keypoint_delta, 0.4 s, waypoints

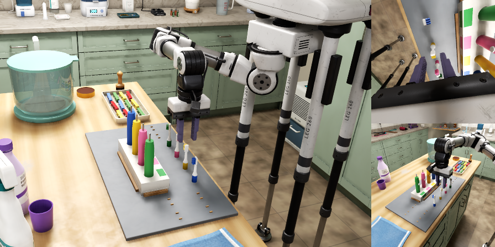R 39 572 1043, 1 100 -1, -92 0 -38, 32. Camera 692, 3 45 89, 100 -6 0

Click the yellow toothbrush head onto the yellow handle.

R502593499498499504499499502
